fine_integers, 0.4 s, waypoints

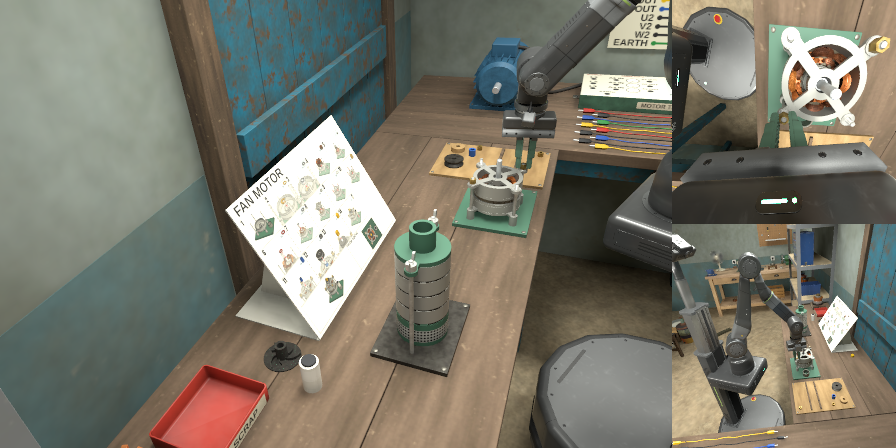R 380 112 122, 0 0 -100, 85 52 0, 13. Base. Camera -145 1156 726, 63 -54 -56, -69 -72 -9
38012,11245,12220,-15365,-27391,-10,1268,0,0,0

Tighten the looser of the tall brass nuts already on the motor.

37995,11352,12184,-25780,-17953,15,0,-10,11,1
